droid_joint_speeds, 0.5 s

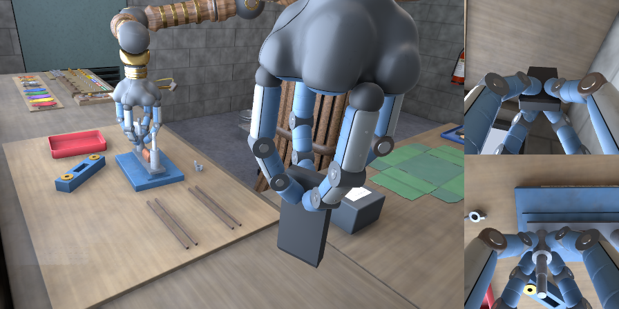R joints 28 78 -91 102 78 -91 34, 646 -19 958, 0 1 -100, 76 65 0, 20, tips 0 -19 180, 20 0 180, 0 21 180, -20 0 180. L joints 7 99 85 54 -94 -100 -91, 744 682 1192, 0 -1 -100, -88 47 0, 17, tips 0 19 178, 17 3 177, -4 -18 178, -19 -4 177. Torso joints 358. Base. Camera 990 857 1362, -56 -70 -44, -80 60 7

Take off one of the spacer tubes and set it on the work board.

[0.00, 0.03, 0.05, 0.02, 0.04, -0.05, 0.01, 0.98, 0.000, 0.010, -0.008, -0.016, 0.000, -0.010, 0.000, -0.016, -0.010, 0.015, 0.000, -0.009, 0.00, 0.00, 0.00, 0.00, 0.00, 0.00, 0.00, 0.99, 0.000, 0.001, 0.002, 0.000, 0.000, 0.000, 0.000, 0.000, 0.000, 0.000, 0.000, 0.000, 0.000, 0.000, 0.000, 0.000]
